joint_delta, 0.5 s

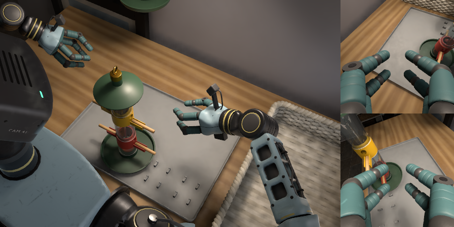R joints 62 71 -64 118 128 -51 47, 428 -106 231, 7 86 -51, 96 -20 -21, 26, tips 18 -21 131, 19 21 131, -19 21 131, -19 -20 131. L joints 18 102 -28 120 142 -40 28, 450 260 222, 39 -69 -61, -87 -50 0, 23, tips 19 20 131, 19 -19 131, -19 -19 131, -19 19 131. Torso joints 686. Base. Camera -49 -355 970, 50 31 -81, 54 -84 1

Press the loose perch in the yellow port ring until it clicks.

R516574497524354557576499t500499500i500500500m500500500r500500500 L499500500500499500501500t500500500i500500500m500500500r500500500 B500500500
